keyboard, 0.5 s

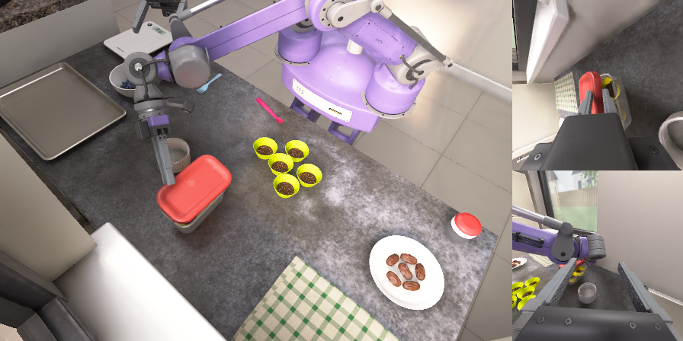R -209 427 706, -8 12 -99, -99 6 9, 80. L -157 601 398, 24 65 -72, -49 72 49, 19. Camera 1480, 5 81 58, 100 -7 0

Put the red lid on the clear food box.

L> d1 f4 s7 q4 x19
